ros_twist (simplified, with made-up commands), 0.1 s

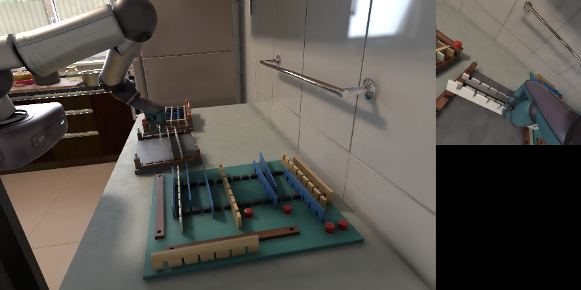R 379 323 99, 8 0 -100, 100 -4 8, 0, tips 15 40 124, 16 54 125, 6 44 65, -10 41 58, -21 40 55. Base. Camera 490 -651 437, 10 91 -40, 99 -13 -6

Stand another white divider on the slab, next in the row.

twist: {linear: {x: 0.001, y: 0.000, z: -0.025}, angular: {x: -0.04, y: -0.02, z: 0.00}}
gripper: {position: 0.000}
thumb: {thumb_x: 0.000, thumb_y: 0.000, thumb_z: 0.000}
index: {index_x: 0.000, index_y: 0.000, index_z: 0.000}
middle: {middle_x: 0.000, middle_y: 0.000, middle_z: 0.000}
ring: {ring_x: 0.000, ring_y: 0.000, ring_z: 0.000}
little: {little_x: 0.000, little_y: 0.000, little_z: 0.000}
cmd_vel: {linear: {x: 0.000, y: 0.000}, angular: {z: 0.00}}
